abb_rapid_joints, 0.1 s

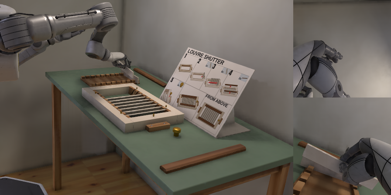R joints 102 13 -104 76 -144 65 -56, 735 138 65, 46 16 -87, 89 -15 44, 0, tips 22 66 122, 25 79 137, 8 77 137, -11 43 72. L joints -5 31 13 128 -114 11 -89, 517 284 298, 47 -69 56, -85 -52 8, 104, tips 9 10 133, 25 -112 135, 6 -113 135, -11 -113 131. Torso joints 613. Base. Camera -189 -1518 577, 52 79 -33, 84 -53 8
T_ROB_R: MoveAbsJ [101.6,12.7,-103.6,75.6,-143.8,64.8,-56.5], vmax, fine, tool0;
T_ROB_R: g_MoveTo 0.0;
T_ROB_R: Set_thumb [22.2,66.2,122.0];
T_ROB_R: Set_index [25.4,78.6,136.6];
T_ROB_R: Set_middle [8.0,77.2,136.9];
T_ROB_R: Set_ring [-10.9,43.5,71.6];
T_ROB_L: MoveAbsJ [-4.9,30.9,12.9,127.6,-114.1,10.9,-89.5], vmax, fine, tool0;
T_ROB_L: g_MoveTo 103.7;
T_ROB_L: Set_thumb [8.8,9.9,133.1];
T_ROB_L: Set_index [24.9,-112.5,134.8];
T_ROB_L: Set_middle [6.5,-112.5,135.3];
T_ROB_L: Set_ring [-11.4,-113.2,131.3];
Set_torso [613.3];
Set_base [0.0,0.0,0.0];

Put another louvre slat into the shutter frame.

T_ROB_R: MoveAbsJ [103.9,15.0,-101.6,78.0,-136.2,71.4,-56.5], vmax, fine, tool0;
T_ROB_R: Set_thumb [26.9,84.8,106.2];
T_ROB_R: Set_index [24.4,65.0,134.5];
T_ROB_R: Set_middle [7.4,65.4,133.2];
T_ROB_R: Set_ring [-10.9,43.4,72.2];
T_ROB_L: MoveAbsJ [-4.9,30.8,13.0,127.6,-114.2,11.0,-89.5], vmax, fine, tool0;
Set_base [-0.1,0.0,0.0];
